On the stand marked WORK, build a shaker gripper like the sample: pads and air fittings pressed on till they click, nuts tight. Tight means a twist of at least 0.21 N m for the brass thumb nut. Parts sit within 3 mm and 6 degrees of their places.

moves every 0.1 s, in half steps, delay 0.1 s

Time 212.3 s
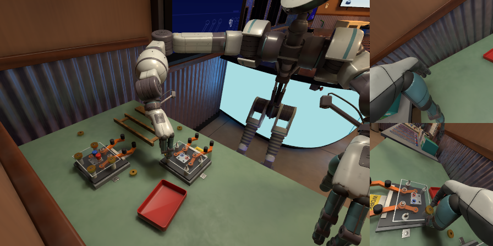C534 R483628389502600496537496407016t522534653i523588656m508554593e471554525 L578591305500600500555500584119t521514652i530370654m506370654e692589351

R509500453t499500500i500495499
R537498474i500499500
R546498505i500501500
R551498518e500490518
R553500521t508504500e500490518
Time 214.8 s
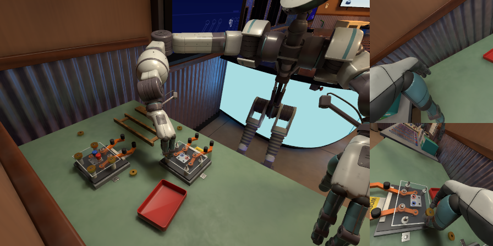C534 R485628389502600496536496407014t522535653i523584655m508554593e471554525 L578591305500600500555500584119t521514652i530370654m506370654e692589351

R459502499
R476502472500500500500i500495499e500498473
R507502452i500495499e500496455
R534500471i500499500e500494473
R544500504e499494504
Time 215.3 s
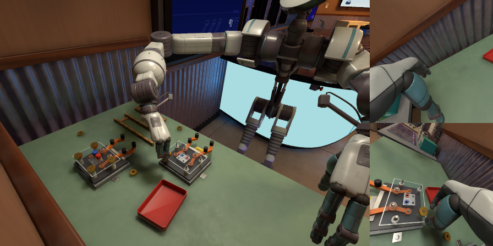C534 R483629383502600496536496407013t519534653i523581655m508554593e471554519 L577591305500600500555500584119t521514652i530370654m506370654e692589351

R551498520e499494520
R554500523t508503500e500496518
R531500536t512509499e500496535
R495500546t509511499e501500548
R467500525t502504500e501502529
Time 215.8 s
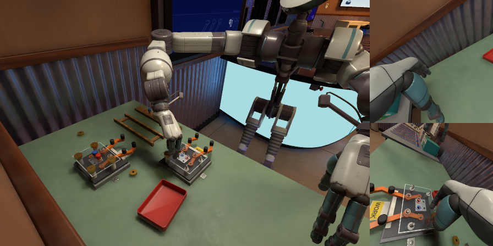C534 R491629391501600496537496407013t524534653i523582655m508554593e471553527 L578591305500600500555500584119t521514652i530370654m506370654e692589351

R456500494t498500500e500502498
R449502482
R445504481
R473506467t499499500i500493499
R509502453i500495499
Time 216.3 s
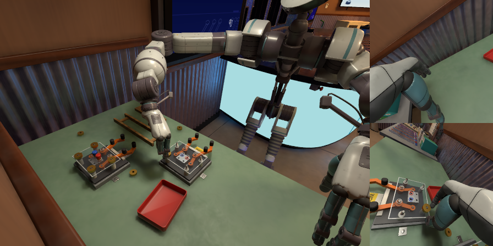C534 R480629387502600496536495407013t522534653i523582655m508554593e471554523 L578591305500600500555500584119t521514652i530370654m506370654e692589351

R535498473i500499500
R544498506i500501500e499490504
R551498520e499488520
R554500523t508502501e500492518
R532500538t515507501
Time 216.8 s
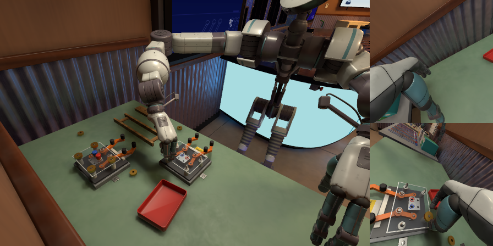C534 R490628386501600496537496407022t513525654i523582655m508554593e471552522 L577591306500600500555500584119t521514652i530370654m506370654e692588351

R501500548t514512499
R469500526t504505499
R461502493t499500500
R473504475t496498500
R490506475
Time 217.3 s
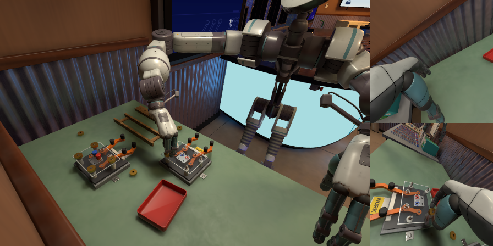C534 R486628389502600495537495407014t523535653i523585655m508554593e471553525 L578591305500600500555500584119t521514652i530370654m506370654e692589351

R500504484i499496499
hold
Ri500499500
hold
hold
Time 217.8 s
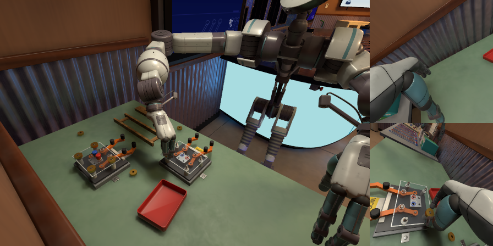C534 R486628388502600496536496407014t521533653i523582655m508554593e471554523 L578591306500600500555500584119t521514652i530370654m506370654e692589351

hold
R500502498
Rt500501500
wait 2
Rt500499500i499502500
R500500500t500495500i499506500
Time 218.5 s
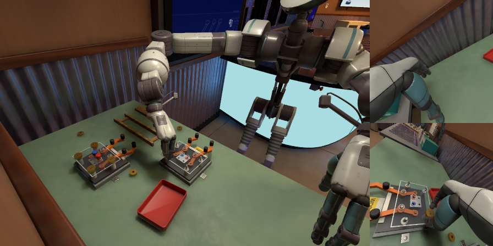C534 R486628387502600496536496407015t521533653i523582655m508554593e471554523 L578591305500600500555500584119t521514652i530370654m506370654e692589351

R500498500
R500496500
R500486500e500488502
R496476499500502500500
R483466494500508500500
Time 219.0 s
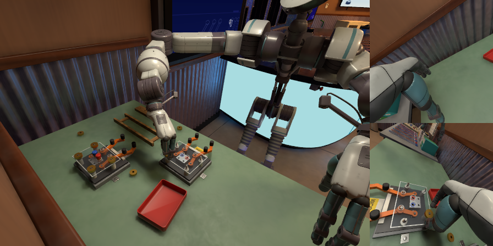C534 R486625387502600496536495407022t521528653i522587655m508554593e471552524 L578591305500600500555500584119t521514652i530370654m506370654e692589351

R466466488502516500500
R438488477504526501500
R413516467504530501500e500496467
R400534464502530500500e501502463
R400536464501530502500
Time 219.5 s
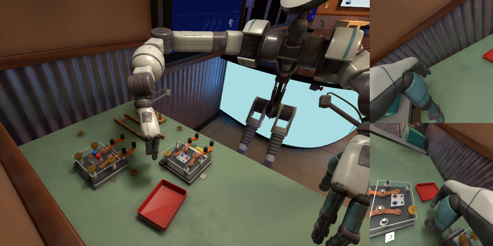C534 R471624382501600498517498402022t521528653i522587655m508554593e471550520 L578591306500600500555500584119t521514652i530370654m506370654e692589351

R413538469501528502500
R430540475501526502500
R459538484501520502500
R481532493501512502500
R496518499
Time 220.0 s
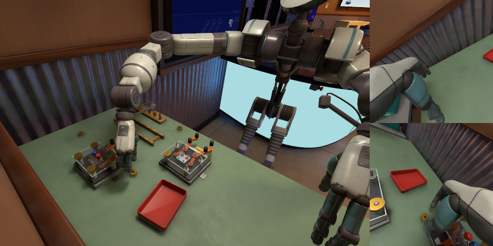C534 R453634375501600500495500400022t521528653i522587655m508554593e472553510 L578591305500600500555500584119t521514652i530370654m506370654e692589351

hold
R500500500
hold
R500502500
hold
hold
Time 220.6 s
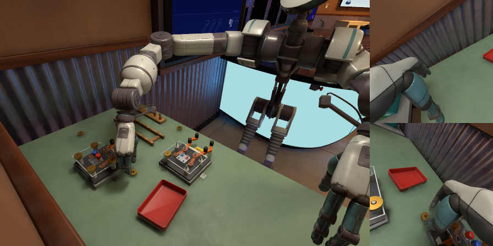C534 R452635375500600500494500400022t521528653i522587655m508554593e472554510 L578591305500600500555500584119t521514652i530370654m506370654e692589351

hold
hold
R500498502
hold
R500500500
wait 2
R500510500e500496498
R500520500
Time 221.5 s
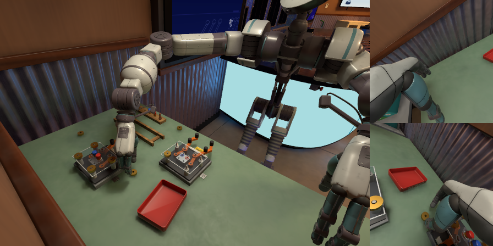C534 R452635376500600500494500400022t521528653i522587655m508554593e472554510 L578591305500600500555500584119t521514652i530370654m506370654e692589351

R500532500
R500538500
R500532502
R500520500
R500510500
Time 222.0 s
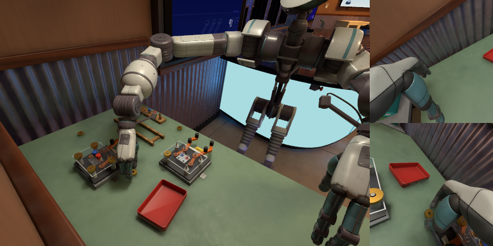C534 R452643376500600500494500400022t521528653i522587655m508554593e472557509 L578591305500600500555500584119t521514652i530370654m506370654e692589351

hold
hold
Rt500503500i500498500
Rt500506500i500495500
hold
Rt500505500i501494500
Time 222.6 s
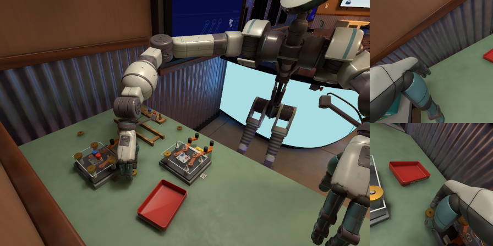C534 R452644376500600500494500400018t521531653i522586655m508554593e472557508 L578591305500600500555500584119t521514652i530370654m506370654e692589351

Rt500504500i501494500
Rt500504500i501495500
Rt500502499i500497499
Rt501507498i501493498m500500498
Rt502512496i502488496m500499496
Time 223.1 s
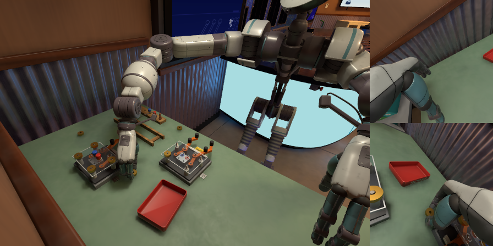C534 R452644376500600500494500400012t521535654i523580655m508554593e472557508 L578591305500600500555500584119t521514652i530370654m506370654e692589351

Rt502514496i502487496
Rm500500496
R500496500m500500496
R500484500t501513497i502487497m500500496
R504468499500498502500m500500496
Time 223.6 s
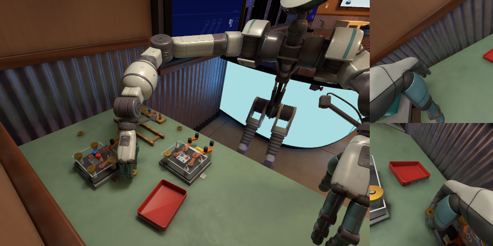C534 R452644376500600500494500400010t521536653i524579654m509554586e472557509 L578591305500600500555500584119t521514652i530370654m506370654e692589351

R530450497500494502500e498472510
R561438496500492500500m500500496e497466512
R588438494500490498500e498468510
R605450492500490498500t502513497m500501497e499474504
R611456489500488500500e501476496
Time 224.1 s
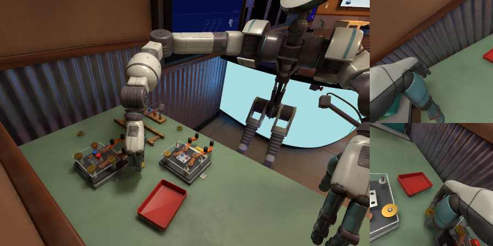C534 R467630375500600499500499400010t521536653i524579655m509554581e471549511 L578591305500600500555500584119t521514652i530370654m506370654e692589351

R613456490502488500500e502476492
R613456490502490499500m500501499e502478484
R611462491500490498500e502482482
R598476493500490498500e503488478
R582496493500490498500e504494476
